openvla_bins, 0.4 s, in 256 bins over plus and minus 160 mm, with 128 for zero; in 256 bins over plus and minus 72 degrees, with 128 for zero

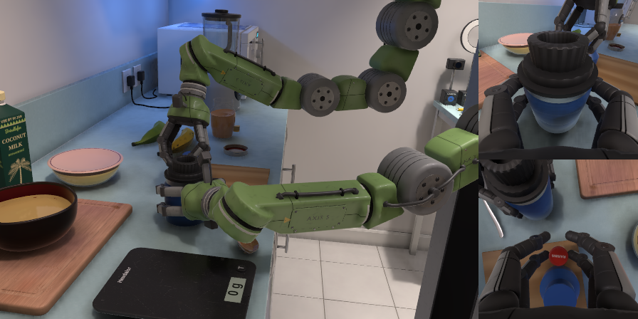R -131 7 1017, -16 98 -11, -97 -13 22, 22, tips 18 -19 147, 18 19 147, -18 23 148, -18 -23 148. L -110 69 922, -46 -5 88, 88 -12 46, 72, tips 19 44 146, 18 -45 147, -18 -48 147, -18 46 146. Base. Camera 437, 4 -94 -34

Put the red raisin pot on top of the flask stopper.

137 74 77 129 114 123 45 128 128 128 128 128 128 128 126 127 128 130 127 128 128 128 128 128 128 117 128 128 128 128 128 128 128 128 128 128 128 128 128 128 128
